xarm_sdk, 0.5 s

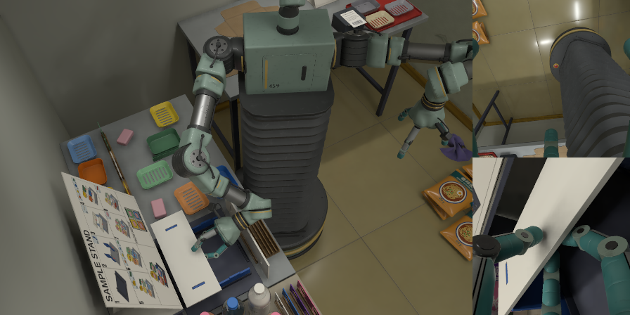R 552 -313 109, 41 -85 -32, -13 30 -95, 18, tips 0 -18 147, 14 8 146, -14 9 147. L 344 361 377, 0 0 -100, 72 -70 -1, 142, tips 0 82 147, 71 -41 147, -71 -41 147. Base. Camera 1125 -155 1419, -58 -2 -82, 3 100 -4
right.set_servo_cartesian([551.9, -313.3, 109.3, -108.8, 0.5, -154.7])
right.set_gripper_position(109)
right.move_thumb(0.0, -18.4, 146.6)
right.move_index(14.1, 8.5, 146.4)
right.move_middle(-14.1, 8.5, 146.5)
left.set_servo_cartesian([344.0, 360.5, 377.5, -179.6, 0.0, 45.9])
left.set_gripper_position(850)
left.move_thumb(0.0, 82.0, 146.6)
left.move_index(71.1, -41.0, 146.5)
left.move_middle(-71.1, -41.0, 146.5)
base.move(0.0, 0.0, 0.0)

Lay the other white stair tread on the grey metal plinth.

right.set_servo_cartesian([545.9, -300.8, 108.9, -108.9, 0.6, -154.7])
right.set_gripper_position(134)
right.move_thumb(0.0, -19.3, 146.9)
right.move_index(17.2, 9.5, 146.5)
right.move_middle(-17.1, 9.5, 146.5)
left.set_servo_cartesian([343.8, 360.8, 377.5, -179.6, 0.0, 45.9])
